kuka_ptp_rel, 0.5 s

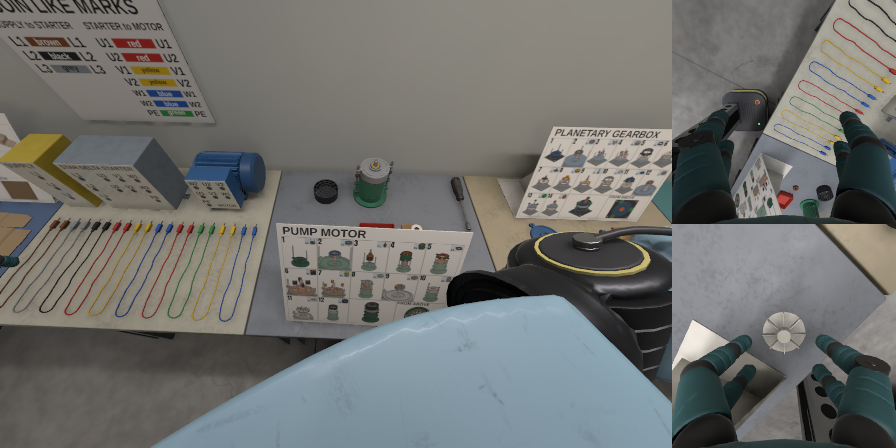R joints 52 126 -121 138 -133 34 20, 98 -416 79, 1 0 -100, -99 -15 -1, 66, tips 19 -41 131, 19 41 131, -19 41 131, -19 -40 131. L joints 136 82 -123 112 -80 100 29, 398 383 354, 0 0 -100, 100 0 0, 112, tips 19 66 131, 19 -66 131, -19 -66 131, -19 66 131. Torso joints 848. Base. Head -26 57. Camera 114 -30 684, 49 -23 -84, -43 -90 0

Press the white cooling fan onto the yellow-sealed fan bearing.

R: PTP_REL {A1 4.55, A2 -7.52, A3 -6.71, A4 -6.10, A5 -5.07, A6 -1.18, A7 5.41}
R: GRIP(66.0)
L: PTP_REL {A1 -0.01, A2 -0.06, A3 0.00, A4 -0.01, A5 0.03, A6 -0.02, A7 0.03}
